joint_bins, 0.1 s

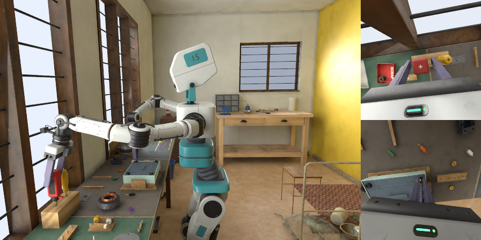R joints 107 26 -111 103 103 -75 86, 428 -94 111, -1 -1 -100, -23 -97 2, 8. L joints 90 49 -76 56 80 -85 7, 637 457 185, 30 1 -96, 2 -100 -1, 68. Torso joints 367. Base. Camera 43 1364 576, 6 -99 -15, -100 -6 -2

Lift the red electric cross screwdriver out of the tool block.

128 128 128 128 128 128 128 0 125 129 128 129 127 131 129 57 128 128 128 128
